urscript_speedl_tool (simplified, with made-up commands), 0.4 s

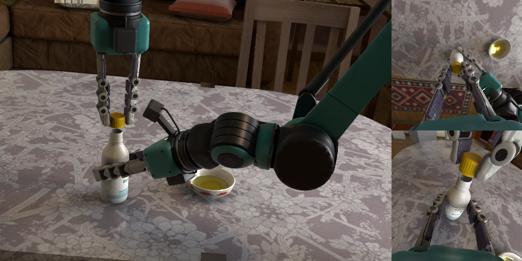R -97 477 838, -73 50 46, 54 0 84, 45. L -95 374 839, 1 100 0, 94 0 33, 26. Camera 538, 4 43 90, 100 -9 0

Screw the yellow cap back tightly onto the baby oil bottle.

right: speedl(in_tool([0.000, 0.000, 0.000, 0.00, 0.00, 0.00]), a=5)
right: rq_move(169)
left: speedl(in_tool([0.000, -0.001, 0.002, 0.00, 0.00, 0.00]), a=5)
left: rq_move(220)
